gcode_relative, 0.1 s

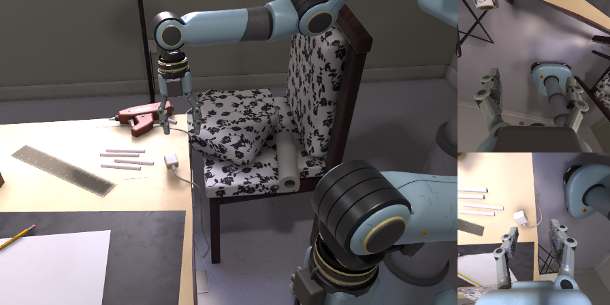R 495 -352 871, 0 17 -99, -94 33 6, 57. L 501 241 974, 0 0 -100, 0 -100 0, 104. Camera 715 440 1495, -30 -70 -65, -92 39 1

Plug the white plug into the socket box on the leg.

T1 G91 G1 X9.1 Y-0.5 Z-4.3 A0.2 B-0.8 C4.0 S56.7
